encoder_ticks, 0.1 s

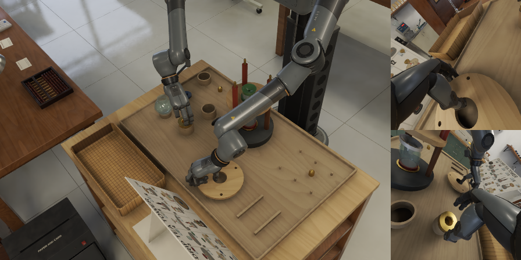R joints 73 29 -92 69 109 -31 -35, 615 39 100, 1 2 -100, 25 97 2, 71, tips 17 3 124, 28 91 125, 6 90 125, -13 40 67. L joints 54 38 -71 43 101 -30 -31, 710 289 34, 0 0 -100, -86 51 0, 57, tips 17 -9 124, 27 -84 125, 6 -81 125, -13 -40 67. Torso joints 774. Base. Camera 1092 943 1173, -33 -57 -75, -81 58 -9
2883,2375,1005,2838,3286,1699,1644,71,17,3,124,28,91,125,6,90,125,-13,40,67,2665,2485,1243,2538,3194,1711,1700,57,17,-9,124,27,-84,125,6,-81,125,-13,-40,67,774,0,0,2048

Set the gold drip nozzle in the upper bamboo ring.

2883,2375,1005,2838,3286,1699,1644,72,17,3,124,27,91,125,6,91,125,-13,41,66,2665,2485,1242,2538,3194,1711,1700,57,17,-8,124,27,-80,125,6,-83,124,-13,-40,67,774,0,0,2048
